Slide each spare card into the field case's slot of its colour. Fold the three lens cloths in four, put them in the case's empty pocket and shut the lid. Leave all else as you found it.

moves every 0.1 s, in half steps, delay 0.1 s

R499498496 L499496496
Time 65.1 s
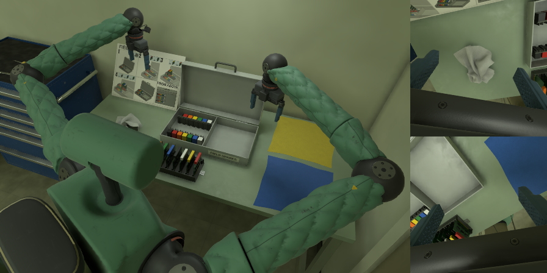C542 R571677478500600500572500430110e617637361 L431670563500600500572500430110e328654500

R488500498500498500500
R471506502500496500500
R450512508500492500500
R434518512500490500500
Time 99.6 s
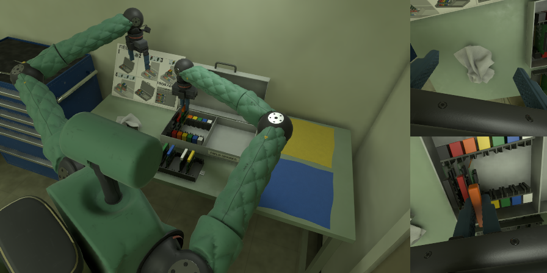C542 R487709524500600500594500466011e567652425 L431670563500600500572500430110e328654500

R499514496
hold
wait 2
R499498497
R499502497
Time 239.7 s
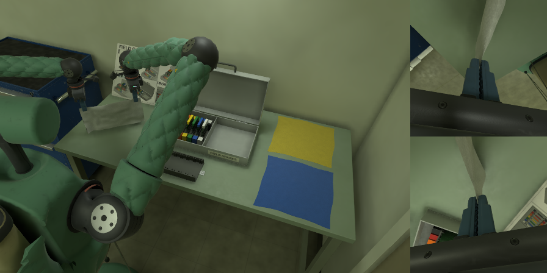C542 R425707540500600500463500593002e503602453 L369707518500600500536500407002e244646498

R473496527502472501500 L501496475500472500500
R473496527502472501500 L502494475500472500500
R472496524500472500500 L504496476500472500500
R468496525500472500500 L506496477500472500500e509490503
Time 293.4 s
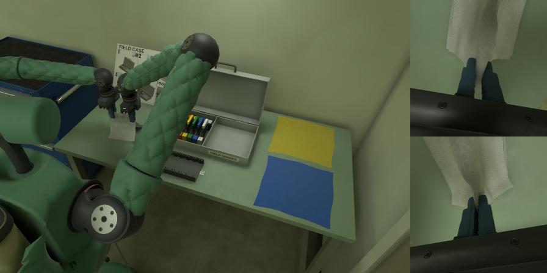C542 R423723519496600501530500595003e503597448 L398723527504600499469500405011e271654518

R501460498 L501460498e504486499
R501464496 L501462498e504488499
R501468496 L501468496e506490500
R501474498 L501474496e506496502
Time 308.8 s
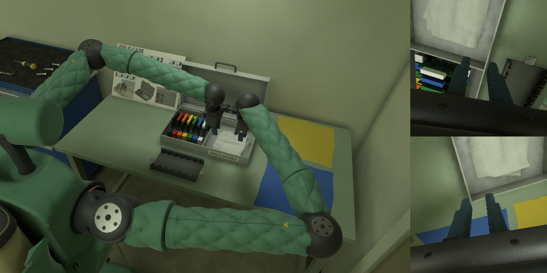C542 R550705472503598521533479592022e579665339 L523705482511598518466520408027e397630507

hold
B501498496
B504494485
B508487470
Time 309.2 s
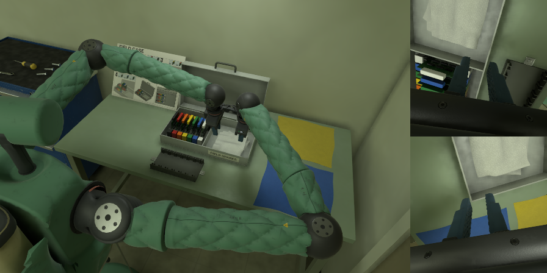C542 R551705471503598521534479592022e579665338 L525704481512598517466520408027e398630507

B511480454
B514473441
B516469432
B517467427
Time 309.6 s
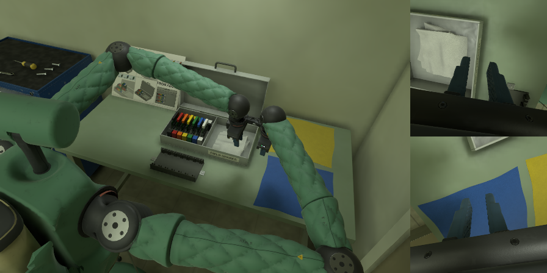C542 R575705447506598521547479586022e583665315 L551705461514598516453520414027e424630505

B517467426
B516470432
B515473439
B512478450
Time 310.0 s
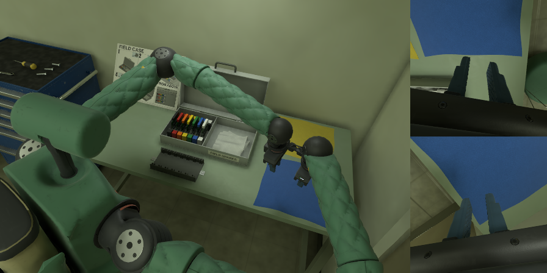C542 R603705408510598519563479575022e584665277 L581705426516598513437520425027e466630496

B508484464
B504492482
hold
hold
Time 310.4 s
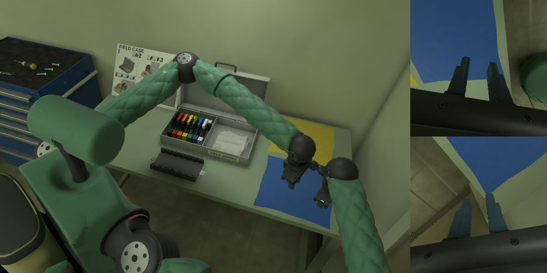C542 R612705390511598519569479569022e582664258 L592705410517598512431520431027e487630487

R497496501
hold
hold
hold
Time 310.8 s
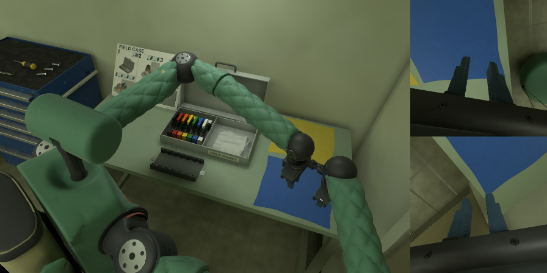C542 R612705391511598518569479569022e582665258 L592704410518598511431520431027e488630487

hold
hold
R505502510498496499529 L493502514500496500524
R515508518496492501500 L492512529499492502500
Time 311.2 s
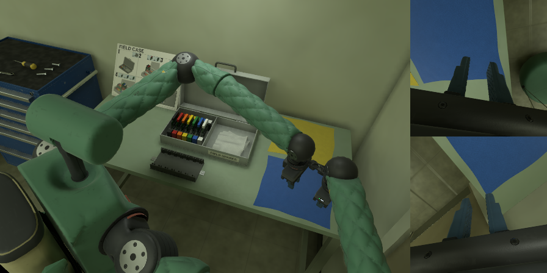C542 R612705391511598518569479569022e582665258 L592705410518598511431520431027e488630487

R526516528495488502500 L490520545497486503500
R531520537495486502500 L489522554496484505500
R538524543492484504500 L485522558495484507500e493526525
R541524546492482504500 L483524560495482507500e491526526
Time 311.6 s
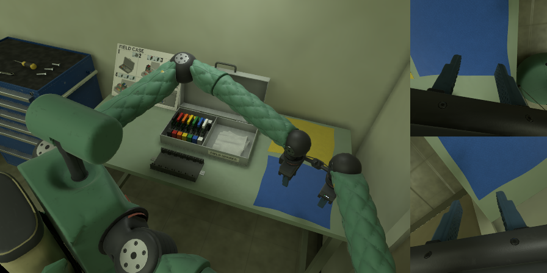C542 R618709397508598515563483576051e586662264 L590709420514598511437517424051e485633492

R542524549493482502500 L483524560494482506500e491528526
R542524549494484500500 L482526557494482504500
R541524551493484502500e529480578 L482524555496482505500
R539526550493484502500 L482526551496482505500
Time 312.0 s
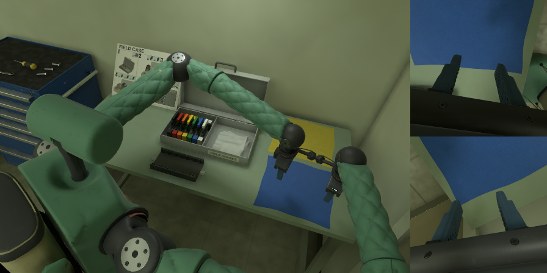C542 R628715407504599511553489584051e592658277 L587715432508599508447511416051e481636499

R537526550494484500500 L483528547494484506500
R537530550494484500500 L482532544494484506500
R536534547494484500500 L483536541494484504500
R533542544493486502500 L483542534495486502500e498536516
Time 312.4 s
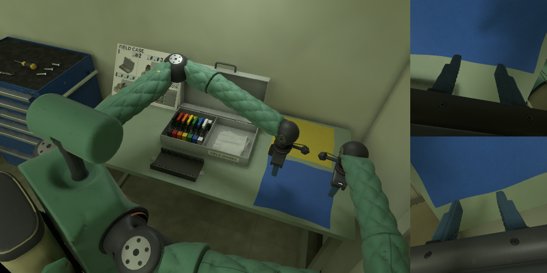C542 R636722418502600506543494590051e596656292 L585722442503600505457506410051e478641505

R524552534494490500500 L484552526495490502500
R517558523496494501500 L488558517497492503500
R511560510496496501500e512520545 L491560507497496503500
R505552504e510516538 L495554502497498501500
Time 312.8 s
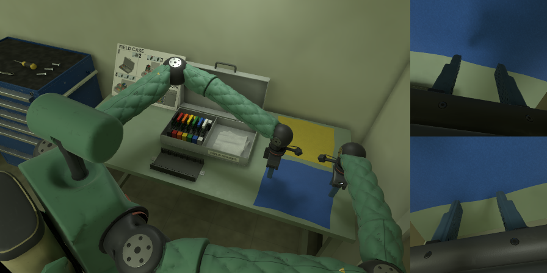C542 R642734424500600502537498593051e600657303 L582734447501600502464502407051e476647510

R499540502498498499500 L496542501
R498530499 L494532500498498499500
R497514501 L496516501
hold
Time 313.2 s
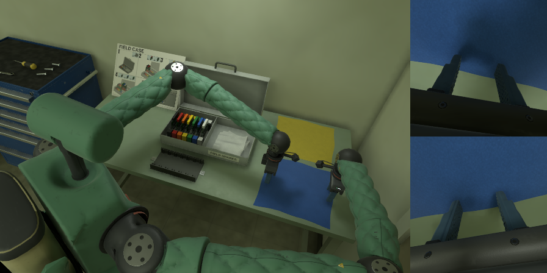C542 R642742424500600500536500593051e601660307 L582742447500600500465500406051e477653511

hold
R496496499
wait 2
R499496497 L498496499
L499496497
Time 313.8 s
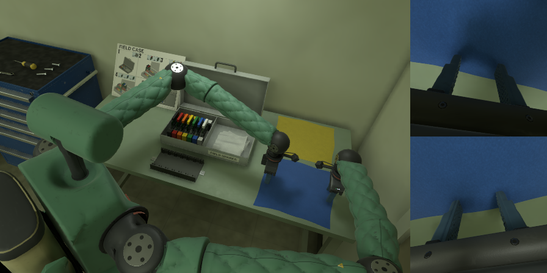C542 R642742424500600500536500593051e601660307 L582743448500600500465500406051e476654511

hold
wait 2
L497498501
R496500499 L497500501
R496502499 L498502499
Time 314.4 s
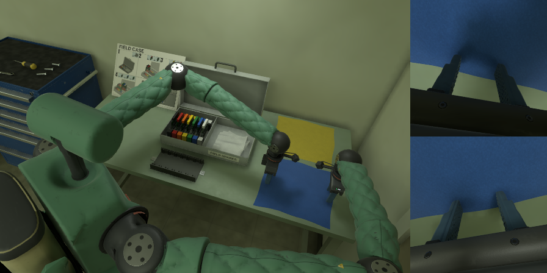C542 R642742424500600500536500593051e601660306 L582743447500600500465500406051e477654511

R498504499 L498504499
R498502499 L498504499
R498502499 L496504499
R496502501 L496502499
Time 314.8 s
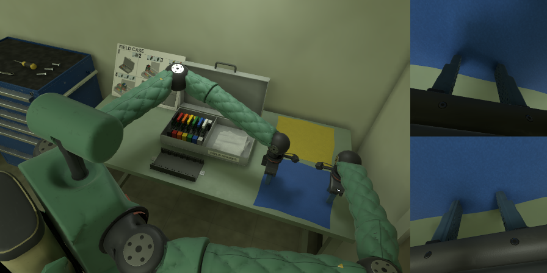C542 R642744424500600500536500593051e601660306 L582744447500600500465500406051e477655511

R496502501 L496502499
L497502501
R498502499
hold
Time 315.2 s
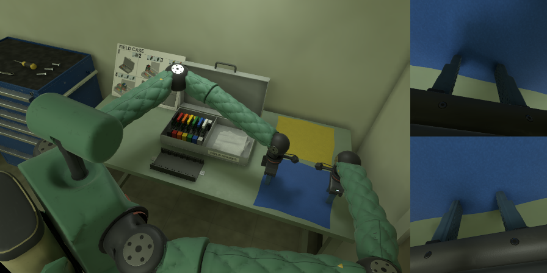C542 R642744424500600500536500593051e601661307 L582744447500600500465500406051e477655511

hold
R498502499500500500490 L498504499500500500490
R498500499500500500490 L498504499500500500490
R498502499500500500490 L497502501500500500490
R498502499500500500490 L496502501500500500490
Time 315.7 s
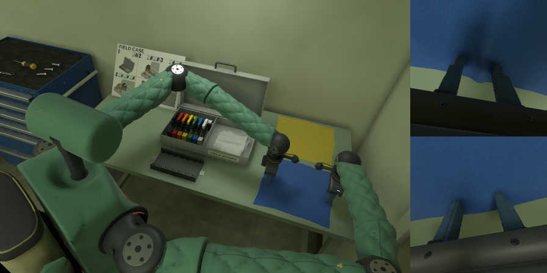C542 R642744424500600500536500593041e601661307 L582744447500600500465500406041e477655511

R498502499500500500490 L496502501500500500490
R498500499500500500490 L496502499500500500490
R496500499500500500490 L498502499500500500490
R496502499500500500490 L498502499500500500490
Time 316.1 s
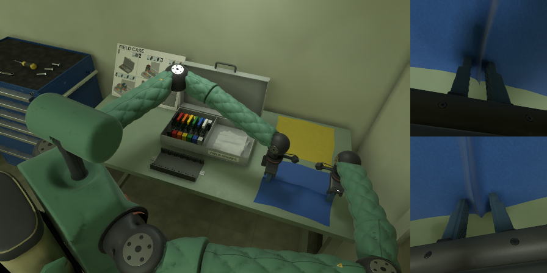C542 R642744424500600500535500593028e601661307 L582744447500600500465500406021e477655511

R498502499500500500490 L498502499500500500490
R498500499500500500490 L496502499500500500494
R498500499500500500491 L496502501500500500495
R498502499500500500494
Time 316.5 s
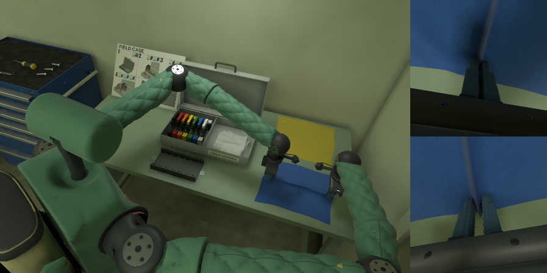C542 R642744424500600500535500594009e601661307 L582744447500600500465500406003e477655510

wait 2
L497504501
R496500499
hold
R497502501500500500495 L497502501
hold
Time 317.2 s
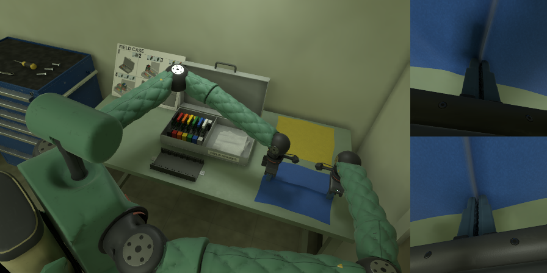C542 R642744424500600500535500594003e601661307 L582744447500600500465500406003e477656511

hold
hold
R498500499
hold
R498502499
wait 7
L496504501
hold
L497502501
hold
R498500499
hold
R498502499
hold
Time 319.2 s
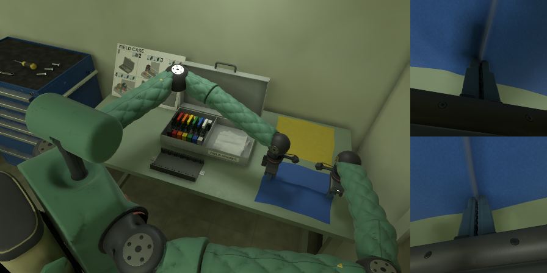C542 R642744424500600500535500594002e601661307 L582744447500600500465500406003e477656511

hold
hold
hold
L496504501
hold
L497502501
hold
hold
hold
hold
R498500499
hold
R498502499
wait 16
L498498499
hold
L497498501500500500495
hold
L497498501500500500510
hold
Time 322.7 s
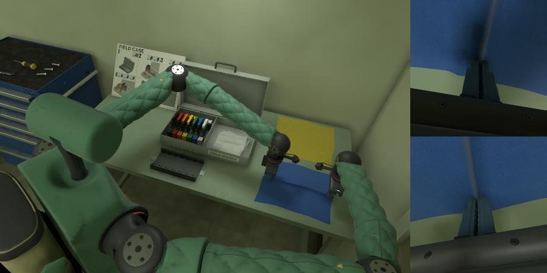C542 R642744424500600500535500594002e601661307 L582744447499600500465500406002e477656511

hold
hold
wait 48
L496498499500500500494
L496498499500500500494
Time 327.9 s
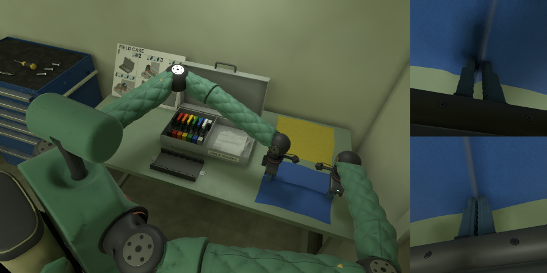C542 R642744424500600500535500594002e601661307 L582744447499600500465500406013e477656510

hold
L498498499501500498495
hold
hold
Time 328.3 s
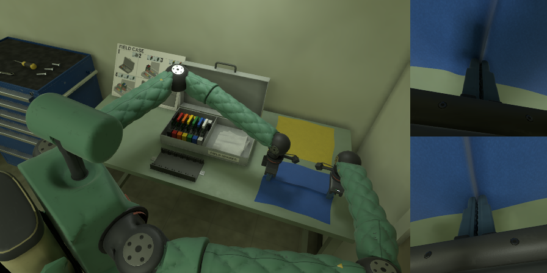C542 R642744424500600500535500594002e601661307 L582744447500600500465500406002e477656510

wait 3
R498492499 L498490499498502499500
R497480497500502500500 L498482499
R497464497 L496468499
R496452499 L494456498
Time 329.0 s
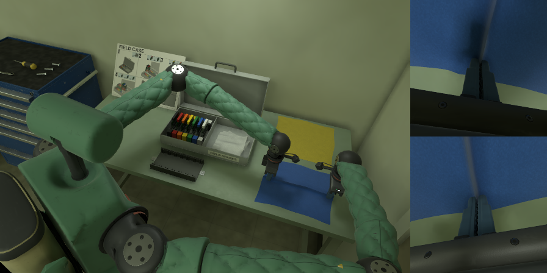C542 R642743424500600500536500593002e601661306 L583743447500600500464500407002e477655511

R496446501 L496448501e502486494
R496444501 L497446501e503484492
R498444499 L497444501e503484492
R498446499 L496446499e505488491
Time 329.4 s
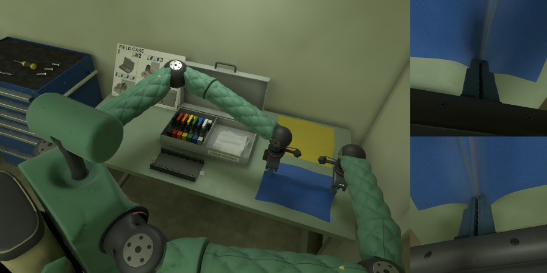C542 R642734424500600500536500593002e600658305 L582734447500600500464500407002e475650511

R498446499 L497446501e505488491
R497442501 L498444499e506486489
R496446499 L496446499e505488491
R496444501 L496446501e505488491
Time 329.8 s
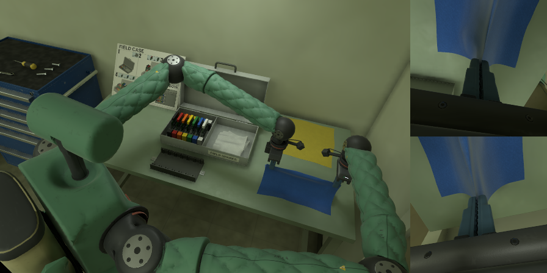C542 R642723424500600500536500593002e599654304 L582723447500600500464500407002e474645511

R497444503 L496444501e503488492
R495446507500498500500 L494446500500498500500e503490492
R493448514500492500500 L489450502500492500500e499488496
R489454526500488500500 L482456504500488500500e496488499
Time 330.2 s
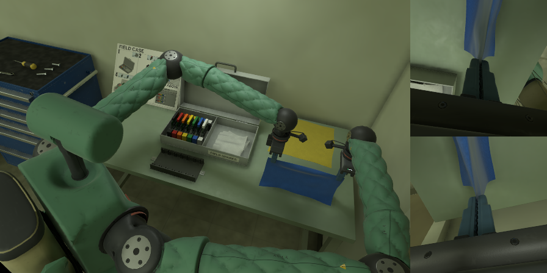C542 R642713424500600500536500593002e599651305 L582713447500600500464500407002e472640510

R485466537498484499500 L475466504500484500500e493490502
R482476544499482497500 L471476502500482500500e492492504
R483484547501480498500 L471484504500480500500e492496505
R481490548500480500500 L471490502500480500500e492498505
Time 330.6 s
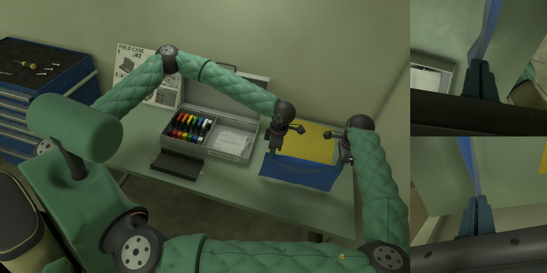C542 R640706431500600500526500597002e599647311 L578706448500600500474500403002e469635512

R481494548500480500500 L473496503500480500500
R478496549500480500500 L473496503500480500500
R479496546502480501500 L473496503500480500500
R477496547502480501500 L473496503500480500500
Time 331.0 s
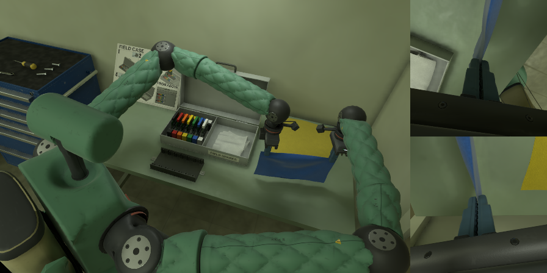C542 R637705441500600500512500599002e600646319 L573705448500600500488500401002e465632514

R477496545501480498500e502498558 L476496502500480500500
R474496548501480498500 L476496502500480500500
R475496546500480500500 L478496503500480500500
R475498546500480500500 L478498503500480500500
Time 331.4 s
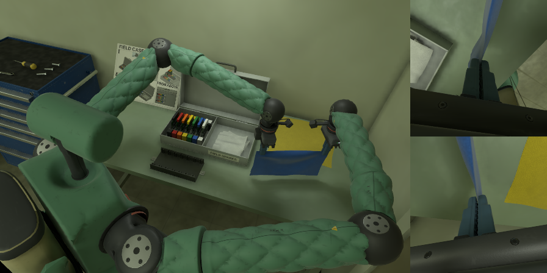C542 R633705451500600500497500600002e600645328 L568705449500600500503500400002e461630515

R475496546500480500500 L480498503498480499500e497500503
R472496547500480500500 L480498503498480499500
R473496546500480500500 L480496503500482500500
R471496545501482498500 L482496504500482500500
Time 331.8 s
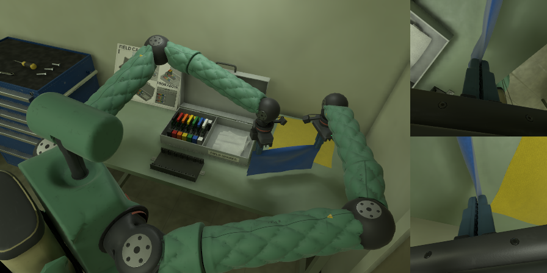C542 R628705461500600500483500599002e600645336 L565705450501600499517499401002e458628517

R471496545501482498500 L484496503500480500500
R471496545500482500500 L484496503500480500500
R473496539500482500500 L484496503500484500500
R475496534500484500500 L486498503500486500500
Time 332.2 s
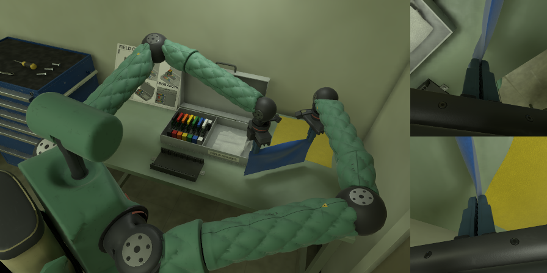C542 R623705470500600500470500595002e599645345 L562705451500600500530500405002e456626518

R480496525500488500500e494504540 L490498503500488500500
R484496520502492501500 L493496502500490500500
L494496500
R494496504500498500500
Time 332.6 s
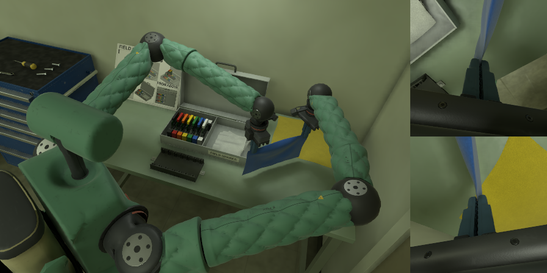C542 R619705476500600500462500592002e598644350 L560705452500600500538500408002e455625518

hold
hold
R498496499
hold
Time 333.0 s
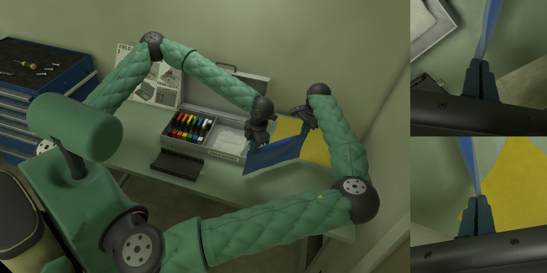C542 R619705477500600500461500592002e598644351 L560705451500600500539500408002e454625518

L496498501
R497496501
hold
hold
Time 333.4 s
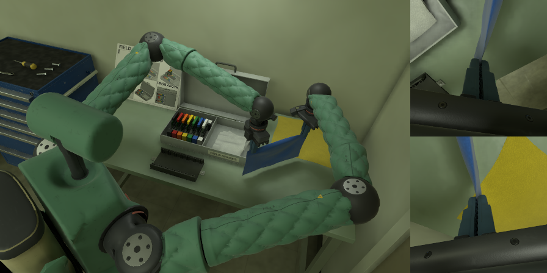C542 R619705477500600500461500592002e598644351 L560705452500600500539500408002e454625518

hold
hold
hold
hold
